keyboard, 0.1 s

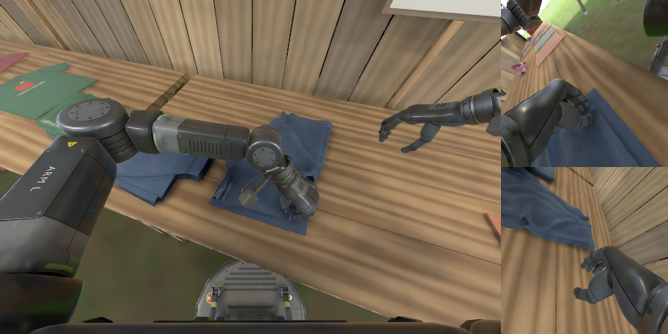R 404 349 319, 0 100 0, -65 0 76, 44, tips 14 18 125, 21 76 126, 4 77 125, -12 77 121, -27 78 109. L 116 444 152, 2 100 -1, -87 3 49, 10, tips 15 -32 125, 21 -58 126, 4 -56 126, -13 -51 122, -28 -57 109. Base. Head 0 47. Camera 1263, 0 83 56, 100 0 0

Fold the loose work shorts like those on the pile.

R> x1 L> x7 thumb 0 4 1 index 0 1 0 middle 0 1 0 little 0 2 0
